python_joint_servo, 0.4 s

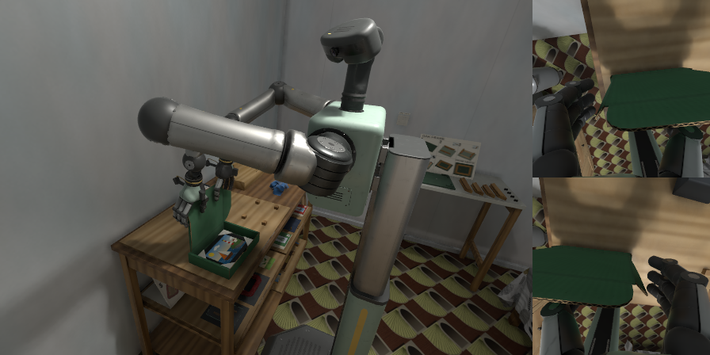R joints 103 22 -115 102 -64 0 -111, 541 -82 232, 14 4 -99, 17 -99 -2, 78, tips 0 -49 145, 23 47 147, 0 46 147, -23 47 147. L joints 106 25 -121 104 -60 1 -114, 542 116 229, 14 -4 -99, -20 -98 1, 78, tips 0 49 145, 23 -47 147, 0 -47 147, -23 -47 147. Torso joints 864. Base. Camera -17 778 798, 34 -84 -43, -91 -40 6
right.servo_j([1.802, 0.386, -2.011, 1.781, -1.118, 0.006, -1.933])
right.gripper.move(0.078)
right.move_thumb(0.000, -0.049, 0.145)
right.move_index(0.023, 0.047, 0.147)
right.move_middle(0.000, 0.046, 0.147)
right.move_ring(-0.023, 0.047, 0.147)
left.servo_j([1.858, 0.444, -2.104, 1.820, -1.048, 0.025, -1.995])
left.gripper.move(0.078)
left.move_thumb(0.000, 0.049, 0.145)
left.move_index(0.023, -0.047, 0.147)
left.move_middle(0.000, -0.047, 0.147)
left.move_ring(-0.023, -0.047, 0.147)
torso.move(0.864)
base.move(0.000, 0.000, 0.000)

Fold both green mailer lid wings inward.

right.servo_j([1.778, 0.401, -1.967, 1.796, -1.115, -0.001, -1.776])
right.move_index(0.023, 0.046, 0.147)
right.move_ring(-0.023, 0.046, 0.147)
left.servo_j([1.850, 0.453, -2.081, 1.828, -1.032, 0.044, -1.846])
